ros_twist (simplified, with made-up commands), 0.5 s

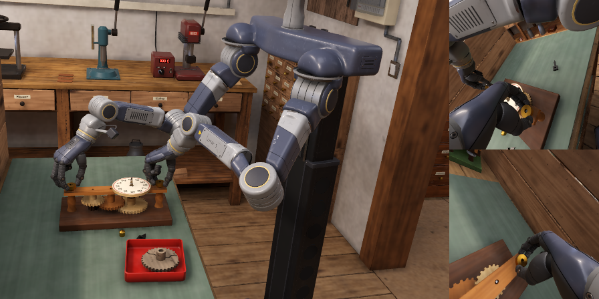R 655 -107 121, -1 0 -100, 96 27 -1, 21, tips 16 30 124, 24 65 125, 6 66 125, -10 40 59, -21 40 54. L 404 -53 120, 0 1 -100, -66 75 1, 21, tips 16 -29 124, 24 -66 125, 6 -64 126, -9 -40 61, -21 -40 55. Base. Camera 870 1187 777, -44 -81 -38, -89 45 9

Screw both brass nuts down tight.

right_twist: {linear: {x: 0.000, y: 0.002, z: 0.000}, angular: {x: -0.01, y: -0.02, z: -1.65}}
right_gripper: {position: 0.006}
right_thumb: {thumb_x: 0.000, thumb_y: -0.009, thumb_z: 0.004}
right_index: {index_x: 0.000, index_y: 0.004, index_z: 0.001}
right_middle: {middle_x: 0.000, middle_y: 0.005, middle_z: 0.002}
right_ring: {ring_x: -0.002, ring_y: 0.003, ring_z: -0.004}
right_little: {little_x: -0.001, little_y: 0.003, little_z: -0.004}
left_twist: {linear: {x: 0.001, y: 0.001, z: 0.000}, angular: {x: 0.00, y: 0.00, z: -1.64}}
left_gripper: {position: 0.006}
left_thumb: {thumb_x: 0.000, thumb_y: 0.000, thumb_z: 0.000}
left_index: {index_x: 0.000, index_y: 0.000, index_z: 0.000}
left_middle: {middle_x: -0.002, middle_y: 0.004, middle_z: -0.001}
left_ring: {ring_x: 0.000, ring_y: -0.002, ring_z: -0.008}
left_little: {little_x: -0.001, little_y: -0.001, little_z: -0.005}
cmd_vel: {linear: {x: 0.000, y: 0.000}, angular: {z: 0.000}}
